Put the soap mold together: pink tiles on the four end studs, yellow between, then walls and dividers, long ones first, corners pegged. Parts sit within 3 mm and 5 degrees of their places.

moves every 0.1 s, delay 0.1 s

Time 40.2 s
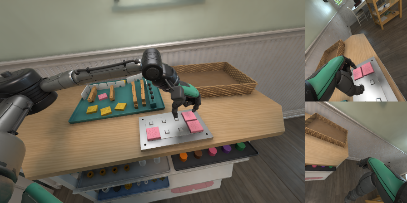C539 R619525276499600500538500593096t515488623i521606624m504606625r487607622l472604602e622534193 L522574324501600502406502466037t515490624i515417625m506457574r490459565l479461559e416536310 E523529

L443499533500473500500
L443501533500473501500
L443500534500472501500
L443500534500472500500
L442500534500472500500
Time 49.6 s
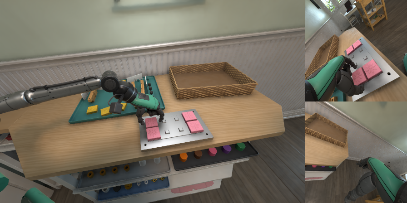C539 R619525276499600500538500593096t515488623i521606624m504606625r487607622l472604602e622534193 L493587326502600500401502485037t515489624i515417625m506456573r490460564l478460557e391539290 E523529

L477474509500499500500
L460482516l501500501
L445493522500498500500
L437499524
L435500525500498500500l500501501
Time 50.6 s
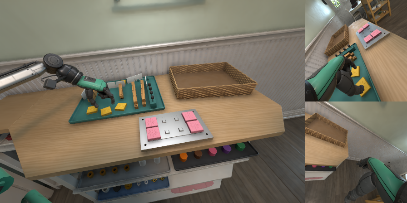C539 R619525276499600500538500593096t515488623i521606624m504606625r487607622l472604602e622534193 L438579348502600501402502479037t515489624i515417626m506456574r490460566l478461560e379535270 E523529

L446503521500498501500e501503506
L463508515e501502506
L481511508e502501505
L493508503
L499503501
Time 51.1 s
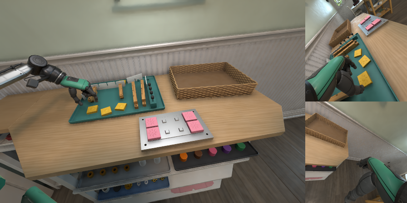C539 R619525276499600500538500593096t515488623i521606624m504606625r487607622l472604602e623534193 L417582357502600501403502477037t515489624i515417626m506456574r490460566l478461560e380536271 E523529

hold
hold
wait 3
L501499500
hold
hold
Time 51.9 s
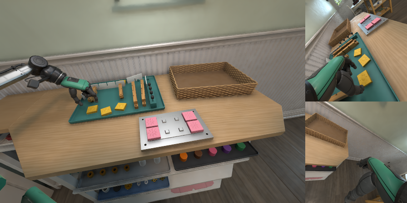C539 R619525276499600500538500593096t515488623i521606624m504606625r487607622l472604602e623534193 L417582357501600501403502477037t515489624i515417626m506456574r490460566l478461560e380536272 E523529

hold
L498501499
L497503499499499499500
L498508499
L499512500500500500500
L500513500
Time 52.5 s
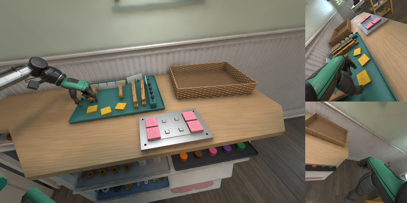C539 R619525276499600500538500593096t515488623i521606624m504606625r487607622l472604602e623534193 L416584357502600500403502476037t515489624i515417626m506456574r490460566l478461560e379536272 E523529

L500514500
L500514499
L500513500
L500509500
L500504500
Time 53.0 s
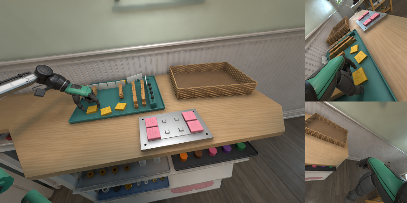C539 R619525276499600500538500593096t515488623i521606624m504606625r487607622l472604602e623534193 L416592357502600500403502476037t515489624i515417626m506456574r490460566l478461560e380537272 E523529

L500501500
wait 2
Lt500498500i500502500
Lt500495500i500505500
hold
Lt500496500i500505500
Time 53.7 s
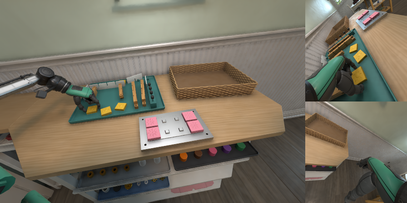C539 R619525276499600500538500593096t515488623i521606624m504606625r487607622l472604602e623534193 L416593357502600500403502476031t515485624i515421626m506456574r490460566l478461560e380537272 E523529

Lt500496500i500505500
Li500505500
Li500503500
Lt501491499i501509499m500500498r500499498l501499498
Lt501484497i501515497m500500497r500500497
Lt502483497i502517496m500500497l501499497
L500499500t501481497i502519496m500500497r500500497
L500494500m500500497r500500497l501500498
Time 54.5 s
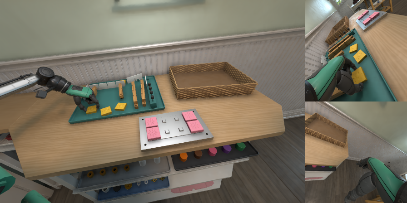C539 R619525276499600500538500593096t515488623i521606624m504606625r487607622l472604602e623534193 L416593357502600500403502476027t515483624i515425625m506456571r490460563l479460557e380537272 E523529

L500487499m500500497l500500498
L500475499m500500497r500500497l500500498
L503467499500498500500
L515473495500493500500t501481496m500500497r500499497l500499498
L529484491500487500500
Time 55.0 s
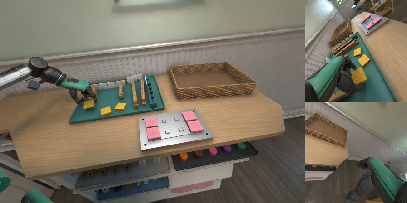C539 R619525276499600500538500593096t515488623i521606624m504606625r487607622l472604602e623534193 L418582356502600501404502473027t515483625i515425625m506456567r490460559l479460554e379536271 E523529

L545493486500479500500m500500497r500499498l500499498
L557497482500474500500e494501483
L561499480500472500500
L561499481500472499500m500499499r500499499l500499499
L560500481500472499500
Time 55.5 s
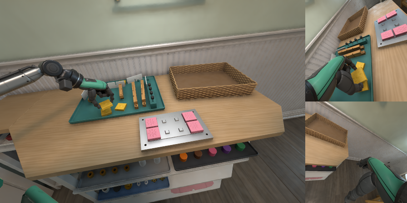C539 R619525276499600500538500593096t515488623i521606624m504606625r487607622l472604602e623534193 L448579347500600501427501431027t515482624i515425625m506456564r490459557l478459552e377535265 E523529

L560499481500472499500
L561499481500472500500r500499499
L563499481500470500500
L565499481501469500500
L565499481501469500500e568506575
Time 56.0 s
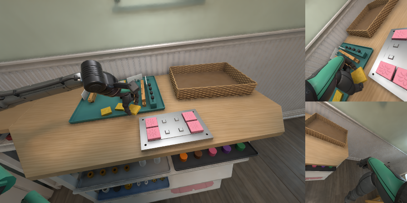C539 R619525276499600500538500593096t515488623i521606624m504606625r487607622l472604602e623534193 L478579337500600501468501405027t515482624i515425625m506455563r490458556l478458551e385537283 E523529

L561501482500471500500e577503565
L554504483500474500500e578503549
L539508487500482500500
L521512493500490501500
L507510497
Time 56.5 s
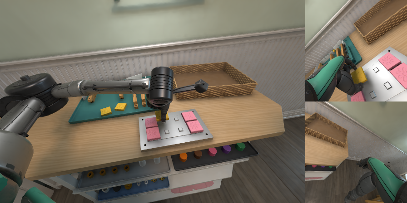C539 R619526276499600500538500593096t515488623i521606624m504606625r487607622l472604602e622534193 L505582328500600501511502401027t515482624i515425625m506455563r490457556l478458551e421540312 E523529

L501505499500499500500
hold
hold
L500500500
L500502501
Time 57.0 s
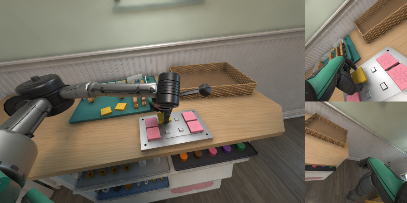C539 R619525276499600500538500593096t515488623i521606624m504606625r487607622l472604602e622534193 L506584328499600501514502401027t515482624i515425625m506455563r490457556l478458551e425542314 E523529

L500504501
L500508500
L500512500
L500510500
L499506500500499500500
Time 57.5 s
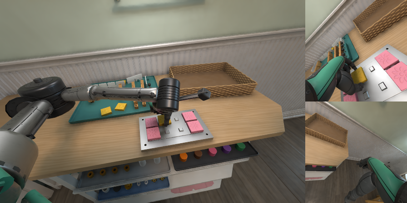C539 R619525276499600500538500593096t515488623i521606624m504606625r487607622l472604602e622534193 L507588328499600501514501401027t515482624i515425625m506455563r490457556l478458551e425543313 E523529

L499503500
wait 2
Lt501491499i501509499
L500500500t500501500i500501500
Li500499500
Lt500502500i500499500
Lt500502500i500498500
Lt500503500i500498500
Lt500506500i500494500m500501504r500500503l501502502
Li500496500m500500506r500501504l500501503
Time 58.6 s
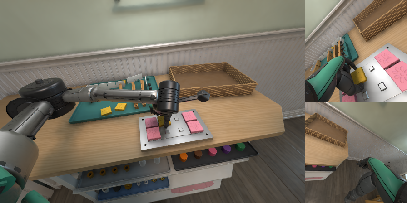C539 R619525276499600500538500593096t515488623i521606624m504606625r487607622l472604602e622534193 L506589328499600501514501401033t515486624i515420626m506455564r490458556l478458551e425544313 E523529

Lt500505500m500500506r500502507l501502505
Lm500500506l500500504
L500497500m500501505r500500504
L500492499t501501500m500501504r500500502l500500502
L496483500t500499500r500500502
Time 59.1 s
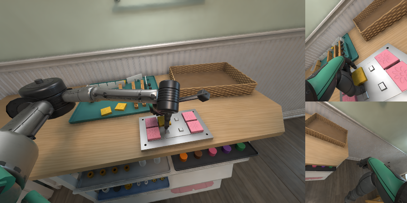C539 R619525276499600500538500593096t515488623i521606624m504606625r487607622l472604602e622534193 L506588328499600501514501401039t515491624i515418626m506456573r490459564l478460557e425544313 E523529

L489475503t500498500m500500501
L475476506500499500500r500500502l500500501e475487491
L458485510500497500500e458490482
L445494513500496500500e446495472
L439499514499497500500l501501501e444497463
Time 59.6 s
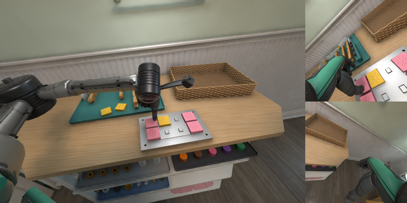C539 R619526276499600500538500593096t515488623i521606624m504606625r487607622l472604602e622534193 L489579332499600502518502402037t515489624i515418626m506456574r490459566l478460558e408539306 E523529

L438499514500497500500
L438499515500496500500
L437500514500496500500
L437499514500496500500
L437499514500496501500
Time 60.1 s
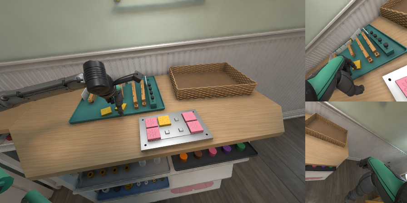C539 R619526276499600500538500593096t515488623i521606624m504606625r487607622l472604602e622534193 L455579341500600501524501403037t515489624i515418626m506456574r490459566l479461559e383536279 E523529

L437499515501496501500e479497453
L437500515501496500500
L437500515500496500500
L440501514500496500500
L446502512500497500500
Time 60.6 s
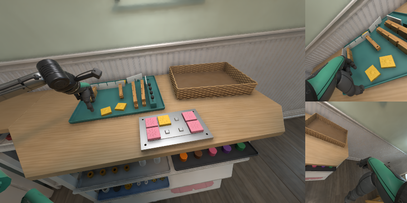C539 R619525276499600500538500593096t515488623i521606624m504606625r487607622l472604602e623534193 L421579349500600501531501405037t515489624i515418626m506456574r490459566l479461559e375534257 E523529

L459505509500498501500
L476510505e499503493
L489509503501499500500e499502495
L496504501e500501498
hold
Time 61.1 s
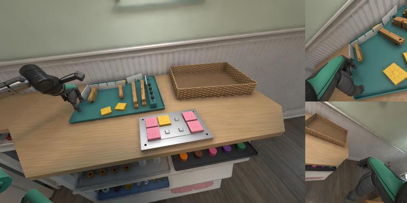C539 R619525276499600500538500593096t515488623i521606624m504606625r487607622l472604602e623534193 L409582352500600501533501406037t515489624i515418626m506456574r490459566l479461559e375534252 E523529

hold
hold
B498501496
B494504486
B487508473
B480512459
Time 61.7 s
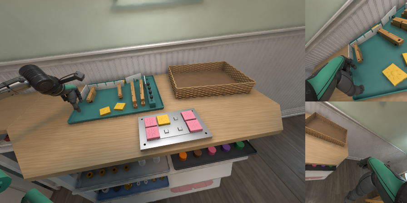C540 R618525276499600500538501593096t515488623i521606624m504606625r487607622l472604602e622534193 L408582352499600501533502406037t515489624i515418626m506456574r490459566l479461559e374534252 E523529

B475516447
L499499498 B471520438
B469522432
B467523428
B467522428
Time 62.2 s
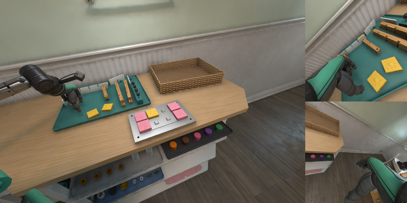C539 R619525276499600500538500593096t515488623i521606624m504606625r487607622l472604602e620534188 L409582352500600502533502406037t515489624i515418626m506456574r490459566l479461559e374534254 E523529

B469521431
B471520438
B475517447
B481512459
B487508472
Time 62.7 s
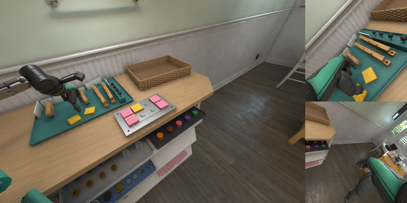C539 R619525276499600500538500593096t515488623i521606624m504606625r487607622l472604602e623534194 L409582352500600502533502406037t515489624i515418626m506456574r490459566l479461559e375534253 E523529

B494504487
hold
hold
hold
hold
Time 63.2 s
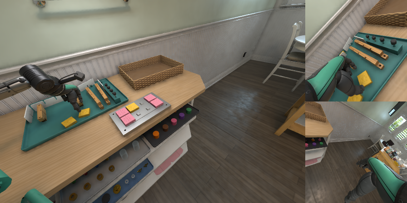C539 R619525276499600500538500593096t515488623i521606624m504606625r487607622l472604602e622534193 L409582352500600501533502406037t515489624i515418626m506456574r490459566l479461559e374534252 E523529

hold
E514498
E541494
E571490
E588488
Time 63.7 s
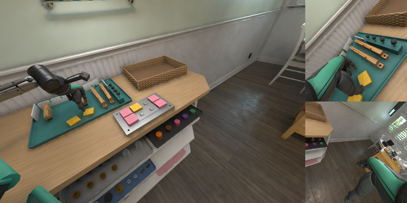C539 R621525269499600500543500590096t515488623i521606624m504606625r487607622l472604602e620534186 L416582357500600502528502404037t515489624i515418626m506456574r490459566l479461559e376534259 E526529

E584489
E559492
hold
hold
hold
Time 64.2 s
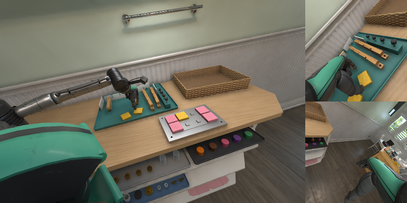C533 R628527222499600500573500568096t515488623i521606624m504606625r487607622l472604602e597536145 L469584378500600502491502400037t515489624i515418626m506456574r490459566l479461559e396536302 E548526

hold
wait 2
L500501499
L500504498
L500508498
L500511499
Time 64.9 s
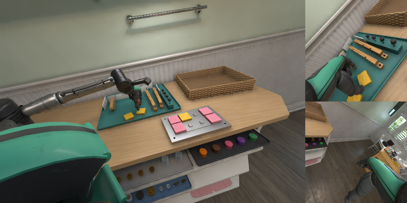C533 R628527220499600500574500567096t515488623i521606624m504606625r487607622l472604602e596537144 L471586378500600502490502401037t515489624i515418626m506456574r490459566l479461559e397536303 E548525

L500514500
L500515500
L500514500
L500513500
L499510500
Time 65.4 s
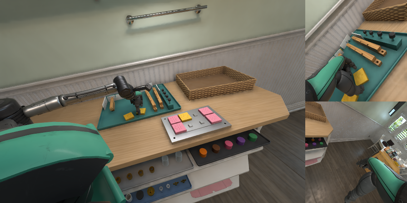C533 R628527220499600500574500567096t515488623i521606624m504606625r487607622l472604602e596537144 L471592378500600502490502401037t515489624i515418626m506456574r490459566l479461559e397536304 E548525

L500505500
hold
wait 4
L499500500
hold
hold
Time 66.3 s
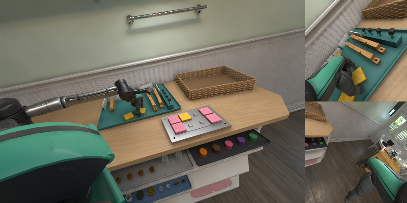C533 R628527220499600500574500567096t515488623i521606624m504606625r487607622l472604602e596537144 L471595378500600502490502401037t515489624i515418626m506456574r490459566l479461559e398536304 E548525

hold
L500499500t500495500i500505500
hold
Li500505500
Lt500496500i500505500
Lt500496500i500506500
Lt500501500i500501500
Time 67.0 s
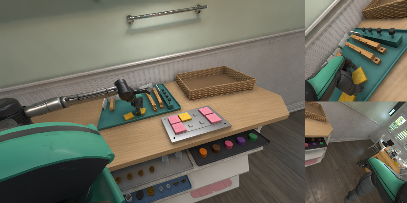C533 R628527220499600500574500567096t515488623i521606624m504606625r487607622l472604602e596537144 L471595378500600502490502401029t515485624i515424626m506456574r490459566l479461559e397536304 E548525

Lt501494499i501507499m500500499r500500499
Lt501487498i501513497m500500497r500500497l500500498
Lt501482497i502517496
Lm500500497r500500497l501500497
L500497500t501481497i502517497m500500497r500500497
L500492500m500500497l501499497
L500482500m500500497r499500497
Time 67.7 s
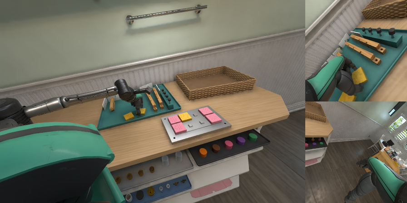C533 R628527220499600500574500567096t515488623i521606624m504606625r487607622l472604602e596537144 L471595378500600502490502401027t515484624i515426625m506456570r491459563l479461556e397536304 E548525

L501470499
L507463497500499500500m500500497r500500497l500500498
L518462494500498500500e510505514
L533470489500496500500m500500497r500499497l500500498
L548483484499493501500
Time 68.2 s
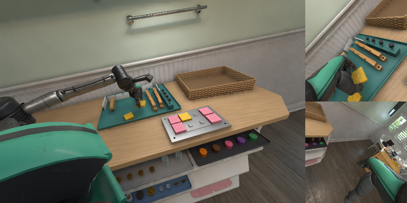C533 R628527220499600500574500567096t515488623i521606624m504606625r487607622l472604602e596537144 L474579377501600502491502400027t515483624i515425625m506456566r490460559l479460553e399536306 E548525

L558493482499492501500
L561498480500492500500m500499499r500499499l500499499
L561500479500492500500
L561500479500492500500e560504536
L561502479500492500500r499499499l500499499
